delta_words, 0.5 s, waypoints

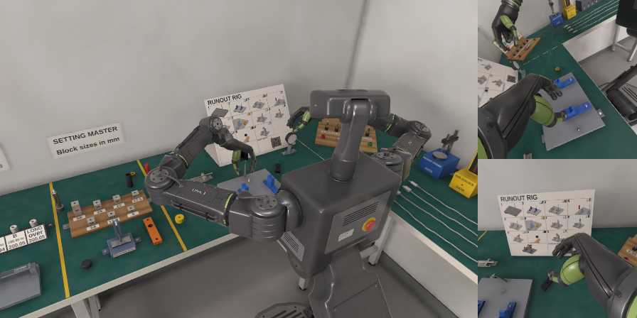R 242 679 1227, -62 77 -17, -25 1 97, 32, tips 15 23 124, 24 70 126, 6 70 125, -10 40 66, -21 39 60. L 40 745 1005, 13 97 -22, -88 1 -48, 33, tips 15 -23 124, 24 -70 125, 6 -70 125, -10 -40 66, -22 -39 59. Base. Camera 882, 1 57 82, 100 -2 0

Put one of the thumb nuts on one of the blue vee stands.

R right 2 up 2 near 3 tipaway 0 close 1t500500500i499500500m500500500r500500499l499500500 L right 2 up 2 near 3 tipaway 0t500501500i500499500m500500500r500500500l500500500 B532502502
